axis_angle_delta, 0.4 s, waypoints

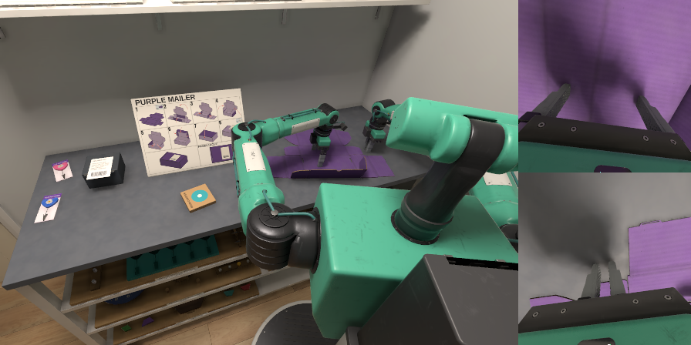R 780 -188 12, 0 1 -100, -99 -15 0, 14. L 690 55 15, 0 0 -100, -99 -14 0, 109. Base. Camera -259 271 747, 74 3 -67, 8 -100 4

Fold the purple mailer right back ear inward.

right position: -0.2 0.4 -0.4; rotation: -0.05 0.05 1.00 1.5; gripper: 1.9
left position: 0.0 -0.2 -1.2; rotation: 0.53 -0.85 0.08 0.5; gripper: 11.0
base: 0.0 0.0 0.0
